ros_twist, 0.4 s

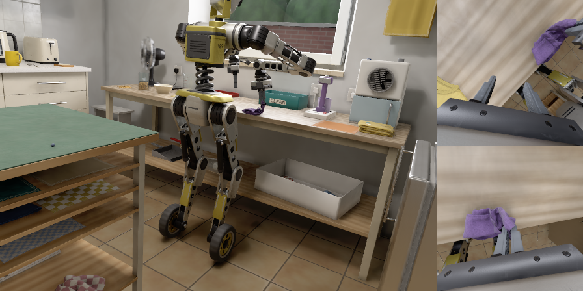R 313 -160 858, 1 -21 -98, 15 -97 21, 6. L 356 53 922, 0 -18 -98, -86 -50 9, 58. Base. Camera -1410 -961 1121, 82 51 -28, 55 -83 8

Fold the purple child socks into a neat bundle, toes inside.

right_twist: {linear: {x: -0.003, y: 0.022, z: -0.002}, angular: {x: 0.00, y: 0.00, z: -0.06}}
right_gripper: {position: 0.004}
left_twist: {linear: {x: 0.001, y: 0.012, z: 0.000}, angular: {x: 0.00, y: -0.02, z: -0.04}}
left_gripper: {position: 0.067}
cmd_vel: {linear: {x: 0.000, y: 0.000}, angular: {z: 0.000}}
